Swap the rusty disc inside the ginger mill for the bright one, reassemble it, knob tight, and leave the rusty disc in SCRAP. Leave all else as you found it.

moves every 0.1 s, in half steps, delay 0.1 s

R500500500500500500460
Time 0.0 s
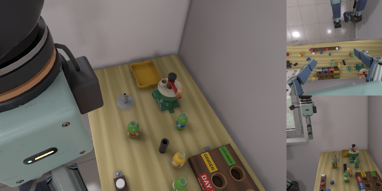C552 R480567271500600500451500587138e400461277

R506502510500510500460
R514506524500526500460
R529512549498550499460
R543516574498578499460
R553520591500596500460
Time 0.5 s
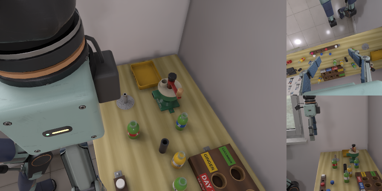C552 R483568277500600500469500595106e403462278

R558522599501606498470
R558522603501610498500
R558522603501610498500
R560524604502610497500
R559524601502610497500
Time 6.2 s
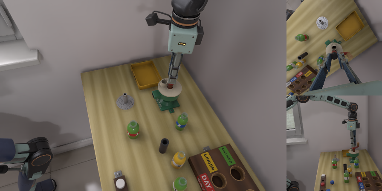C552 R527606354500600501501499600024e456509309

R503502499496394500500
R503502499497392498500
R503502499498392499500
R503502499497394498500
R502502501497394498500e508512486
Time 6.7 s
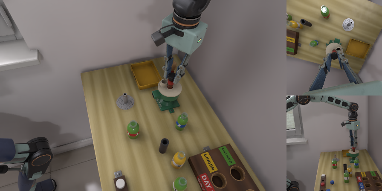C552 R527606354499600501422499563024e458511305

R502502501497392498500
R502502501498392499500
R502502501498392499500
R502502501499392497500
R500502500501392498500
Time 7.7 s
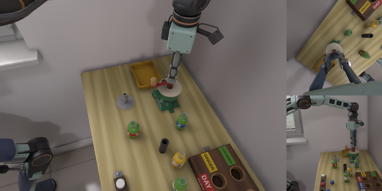C552 R527606354500600500485500401024e462517298

R501504498499408502500
R501504498499426502500
R499504497500458500500
R499504497500484500500
hold
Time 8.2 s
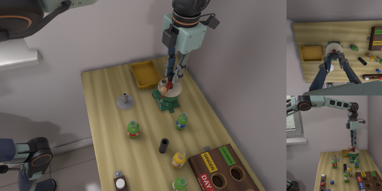C552 R527606354501600500555500417024e463519295

hold
R501504498499502502512
hold
hold
hold
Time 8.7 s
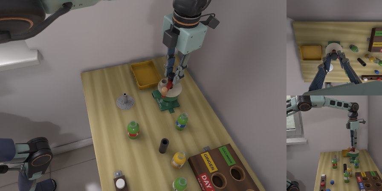C552 R527606354500600500557500418033e464519296

R497498501500506500500
R499498502500532500500
R500500500501560498500
R500500500501586498500
R500498500500602500500
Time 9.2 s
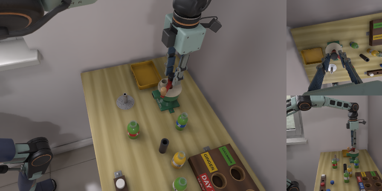C552 R527606354500600500542500409036e463518296

R500498500500608500500e496494511
R500500500501610498500
R500500500501610498500
R502498501500608500500
R500500500500610500500
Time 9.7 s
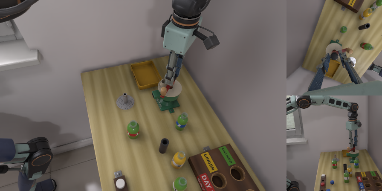C552 R527606354500600500442501419036e461515299

R500500500500610500500
R500500500501608498500
R502500501501608498500e494492510
R500500500500608500500
R500500500500610500500
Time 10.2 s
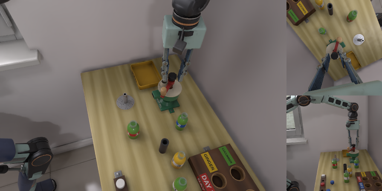C552 R527606354500600500400500507036e459512303

R499500502501610498500
R500498500501608498500
R500498500501608498500
R500500500500610500500
R500500500502610501500
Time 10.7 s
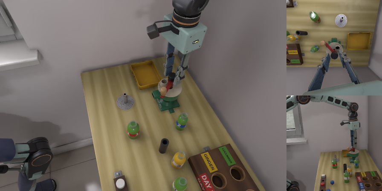C552 R527606354500600500454500589036e457510308

R500500500501608498500
R500500500501610498500e493494512
R499500502501610498500
R501500498500608500500
R500500500500608500500
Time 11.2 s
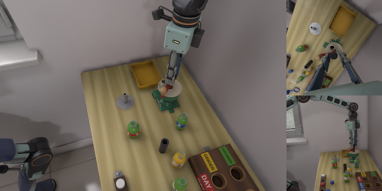C552 R527606354500600500553500585036e454509312

R500500500501608498500
R500500500501608498500
R500498500501610498500
R499500502500608500500
R500500500500608500500
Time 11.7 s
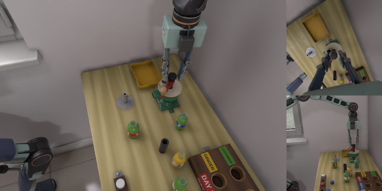C552 R527606354500600500600500499036e452509318

R500500500501608498500
R500500500501594498500
R500500500501576498500
R500502500500544500500
hold
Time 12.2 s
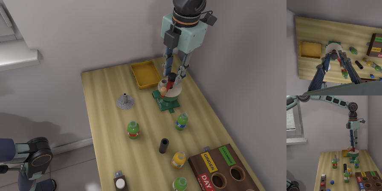C552 R527606354500600500562500421036e449509323

R500500500500502500500
R500498500500500500477
hold
hold
hold
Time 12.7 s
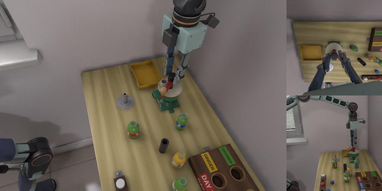C552 R527606354500600500556500417030e449510323

hold
hold
R500500500500494500500
R500500500500468500500e505496487
R500500500500440500500
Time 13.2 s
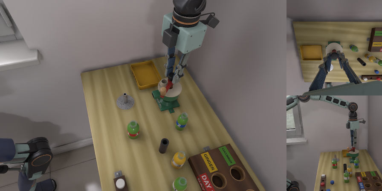C552 R527606354500600500557500418024e449510323

R500500500500416500500
R501500498499398502500
R501500498499392502500
R501500498499392502500
R501500498499392502500
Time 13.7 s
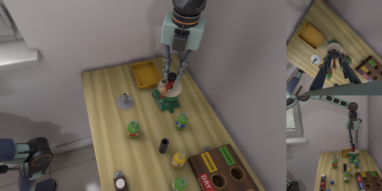C552 R527606354500600500599500484024e451508318

R501498498499392502500
R503498499497390501500
R503498499497390501500
R503498499497392501500
R503498499497392501500e513508478
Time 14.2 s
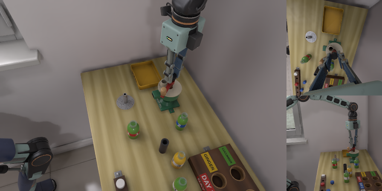C552 R527606354500600500565500576024e454508313

R503498499497390501500
R503498499497390501500
R503498499497390501500
R503498499497392501500
R504498500497392498500
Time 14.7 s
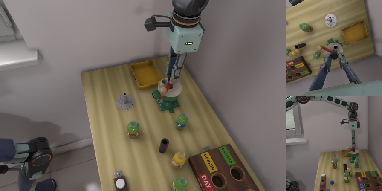C552 R527606354500600501469499595024e457510307

R503496502497390498500
R503496502498390499500
R502496501498390499500
R502496501499392497500
R502496501499392497500
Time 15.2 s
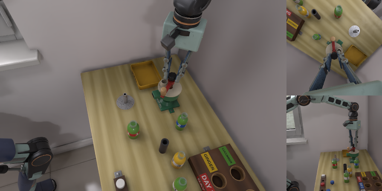C552 R527606354499600501403499523024e459512304

R502496501499392497500e509508484
R502496501499390497500
R502496501499390497500
R502496501500390500500
R502496501500390500500
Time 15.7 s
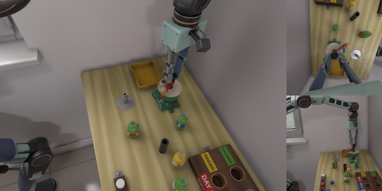C552 R527606354500600500429499429024e461515300

R500494500500390500500
R500494500500390500500e508510482
R500494500500392500500
R500494500500406500500
R500494500500424500500
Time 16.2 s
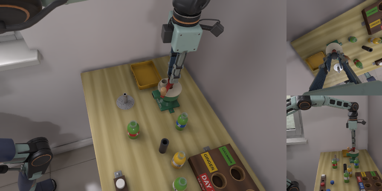C552 R527605354500600500523500403024e463518296

R500494500500456500500
hold
R500494500500498500500
hold
hold
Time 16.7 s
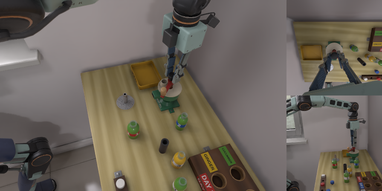C552 R527605354500600500556500417024e463519295

R500494500500500500512
hold
hold
hold
R498504499500506500500
R498504499500532500500
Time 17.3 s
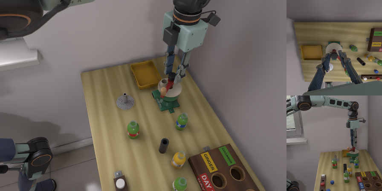C552 R527604354500600500557500418036e463518295

R500500500500560500500
R502500501500586500500
R500500500500602500500
R500502500500608500500
R500502500501608498500e496492507
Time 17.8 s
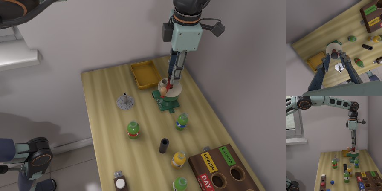C552 R527605354500600500499500400036e462516298

R500500500501608498500
R499500497500610500500
R499500502500610500500
R499500502501610498500
R500500500501608498500
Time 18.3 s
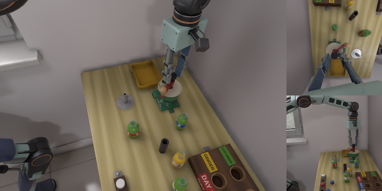C552 R527605354500600500414500449036e460514301

R500500500500610500500
R500502500500610500500
R500500500501610498500
R498500499501608498500e493492508
R500500500501610498500
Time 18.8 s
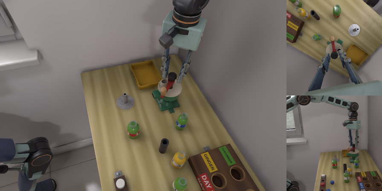C552 R527605354500600500411500546036e458511306

R501502498500610500500
R500500500502608501500
R500500500503608499500
R500500500501610498500
R499500502500608500500
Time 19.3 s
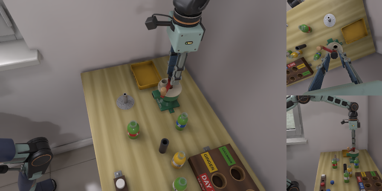C552 R527606354500600500484500599036e456510309

R500500500500608500500
R500500500501608498500
R500500500501608498500
R500502500500610500500
R500502500500610500500
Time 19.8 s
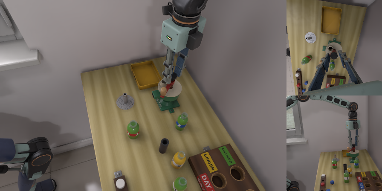C552 R527606354500600500582500558036e453509315

R500500500501608498500e495498513
R500500500501608498500
R500500500500608500500
R499502502500608500500
R500502500501596498500
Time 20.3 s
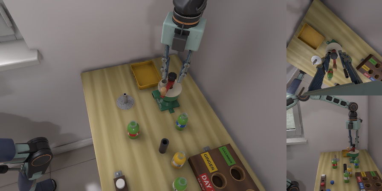C552 R527606354500600500595500470036e451509319

R500500500501576498500
R500498500500544500500
hold
hold
R500500500500498500477
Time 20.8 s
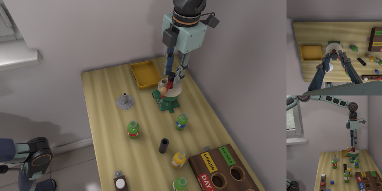C552 R527606354500600500556500417036e449509322

hold
R501500498500500500500
R500500500
hold
hold
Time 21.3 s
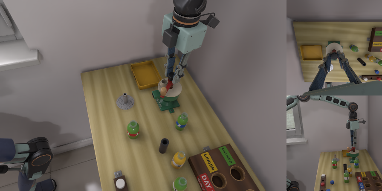C552 R527606354500600500556500417025e450509322

R500500500500494500500
R500500500500470500500
R500500500500440500500
R500500500500414500500
R501500498500398500500
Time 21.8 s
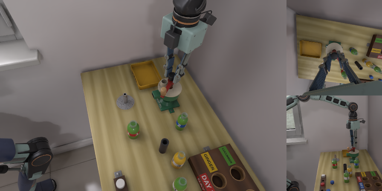C552 R527606354500600500574500432024e450509321

R501500498499392502500
R501498498497390501500
R501498498498392499500e511498477
R501498498500392500500
R503498499499392502500
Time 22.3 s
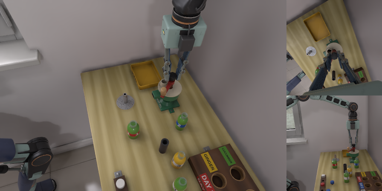C552 R527606354500600500599500515024e452508316

R503498499497390501500
R503498499500390500500
R503498499499390502500
R503498499497392501500
R503498499498392499500
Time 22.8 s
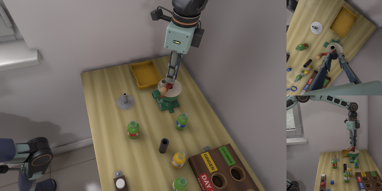C552 R527606354500600501539499592024e455509311

R503498499497390501500
R504496500497390501500
R504496500498392499500
R503496499498392499500e511508481
R503496502498392499500
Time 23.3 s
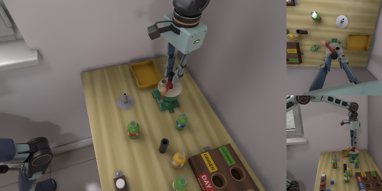C552 R527606354499600501434499575024e457511306

R502496501498390499500
R502496501499390497500
R502496501498390499500
R502496501498390499500
R502496501499392497500
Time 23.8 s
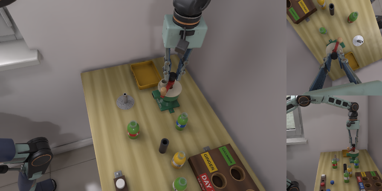C552 R527606354499600500402499482024e460513302

R502496501500392500500
R502494501500390500500e508512482
R500494500500390500500
R500494500500392500500
R500494500500392500500
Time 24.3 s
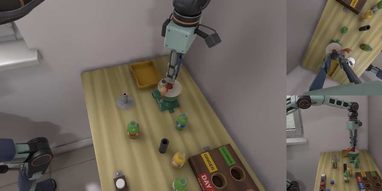C552 R527606354500600500464500407024e462516298

R500494500500394500500
R500494500500406500500
R500494500500424500500
R500494500500456500500
R500494500500484500500
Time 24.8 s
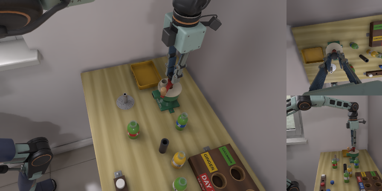C552 R527605354500600500545500411024e463518296

hold
hold
R500494500498500499512
hold
hold
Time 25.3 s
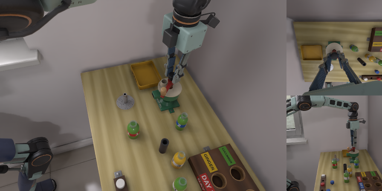C552 R527605354500600500556500417027e463518296

hold
R498504499499506502500
R498502499500532500500
R500500500500560500500e498500499
R500500500502586501500
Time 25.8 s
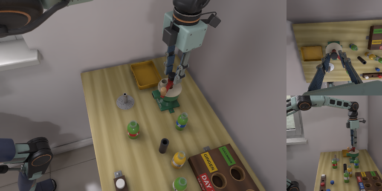C552 R527605354500600500548499412036e463518296

R500502500503602499500
R499500502501608498500
R500500500500608500500
R500502500500610500500
R500500500501610498500
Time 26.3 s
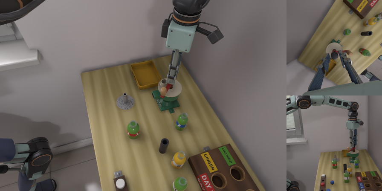C552 R527605354500600500460500409036e462516299

R500500500501608498500
R500500500500608500500
R500500500500608500500
R500500500501610498500e497494510
R500500500501610498500
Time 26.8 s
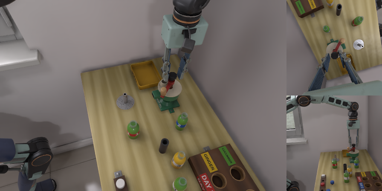C552 R527605354500600500401500487036e459513303

R501500498500610500500
R500500500500610500500
R500502500501608498500
R499500502501610498500
R500500500503608499500
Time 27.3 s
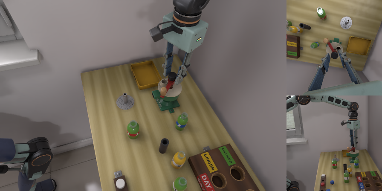C552 R527605354500600500430500571036e457511307

R500500500503610499500
R499500497500610500500
R499500502500610500500
R502502501500610500500
R500500500501608498500
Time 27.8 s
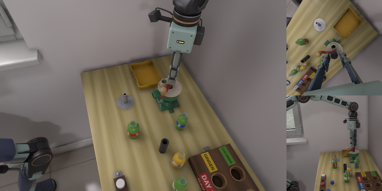C552 R527606354500600500534500594036e455509312

R500502500501608498500
R500500500501608498500e493498512
R500502500500608500500
R498500499500610500500
R499500502501610498500
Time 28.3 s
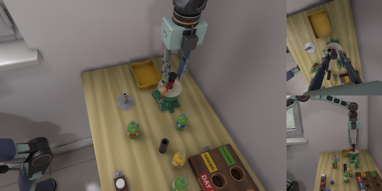C552 R527606354500600500598500520036e452509316

R500500500501608498500
R500500500500606500500
R500502500500594500500
R500502500501576498500
R500500500501544498500
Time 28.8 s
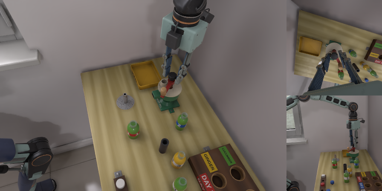C552 R527606354500600500571500430036e450510322

hold
hold
R500500500500500500477
hold
hold
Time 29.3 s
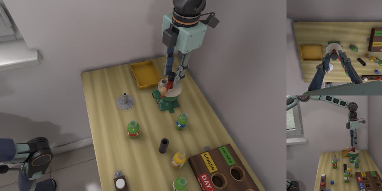C552 R527606354500600500556500417035e449509322

hold
hold
hold
R500500500500494500500
R500500500499474502500
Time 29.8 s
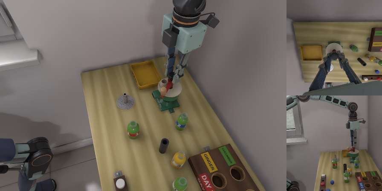C552 R527606354500600500556500417024e449509322

R500500500499450502500
R501498498500426500500
R501498498500410500500
R501498498499406502500
R501498498497404501500e510498478
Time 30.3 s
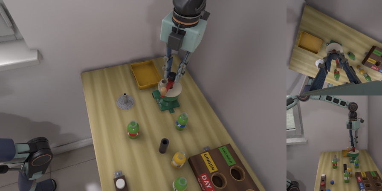C552 R527606354500600500590500456024e450509320

R501496498498404499500
R501496498499404502500
R501496498499404502500
R502494497500402500500
R504494498498404499500
